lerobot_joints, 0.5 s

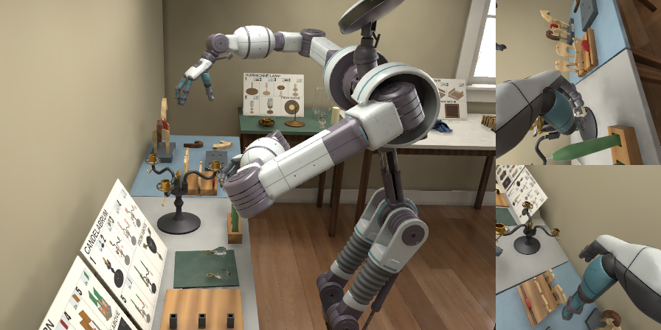R joints -14 98 32 105 107 -54 -16, 622 -489 1170, -1 0 -100, 85 53 0, 119, tips 21 -14 152, 30 130 154, 6 130 154. L joints 78 13 -100 121 6 -93 36, 490 -174 909, 54 34 -77, -52 85 1, 25, tips 22 -34 153, 33 -80 155, 9 -79 154. Torso joints 523. Base. Camera 563 1438 1653, -8 -92 -37, -100 7 4
{"right_j1.pos": -14.2, "right_j2.pos": 98.2, "right_j3.pos": 32.1, "right_j4.pos": 105.1, "right_j5.pos": 107.1, "right_j6.pos": -53.7, "right_j7.pos": -16.1, "right_grip.pos": 100, "right_thumb_x.pos": 21.3, "right_thumb_y.pos": -13.6, "right_thumb_z.pos": 151.9, "right_index_x.pos": 29.9, "right_index_y.pos": 129.7, "right_index_z.pos": 153.6, "right_middle_x.pos": 5.8, "right_middle_y.pos": 130.3, "right_middle_z.pos": 154.5, "left_j1.pos": 78.1, "left_j2.pos": 12.7, "left_j3.pos": -100.0, "left_j4.pos": 121.5, "left_j5.pos": 6.4, "left_j6.pos": -93.2, "left_j7.pos": 36.4, "left_grip.pos": 21, "left_thumb_x.pos": 21.7, "left_thumb_y.pos": -34.5, "left_thumb_z.pos": 152.9, "left_index_x.pos": 33.4, "left_index_y.pos": -80.1, "left_index_z.pos": 154.5, "left_middle_x.pos": 8.7, "left_middle_y.pos": -79.1, "left_middle_z.pos": 153.5, "t1.pos": 523.4, "forward.pos": 0.0, "left.pos": 0.0, "turn_left.pos": 0.0}

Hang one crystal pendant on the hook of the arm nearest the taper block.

{"right_j1.pos": -14.3, "right_j2.pos": 98.2, "right_j3.pos": 32.0, "right_j4.pos": 105.1, "right_j5.pos": 107.1, "right_j6.pos": -53.6, "right_j7.pos": -16.1, "right_grip.pos": 100, "right_thumb_x.pos": 21.2, "right_thumb_y.pos": -13.5, "right_thumb_z.pos": 151.9, "right_index_x.pos": 30.0, "right_index_y.pos": 129.5, "right_index_z.pos": 153.6, "right_middle_x.pos": 5.7, "right_middle_y.pos": 130.2, "right_middle_z.pos": 154.5, "left_j1.pos": 77.2, "left_j2.pos": 13.6, "left_j3.pos": -100.3, "left_j4.pos": 120.3, "left_j5.pos": 4.1, "left_j6.pos": -91.8, "left_j7.pos": 37.7, "left_grip.pos": 7, "left_thumb_x.pos": 22.6, "left_thumb_y.pos": -45.6, "left_thumb_z.pos": 150.1, "left_index_x.pos": 32.5, "left_index_y.pos": -74.2, "left_index_z.pos": 152.9, "left_middle_x.pos": 8.6, "left_middle_y.pos": -74.9, "left_middle_z.pos": 152.4, "t1.pos": 523.9, "forward.pos": 0.0, "left.pos": -0.2, "turn_left.pos": 0.0}
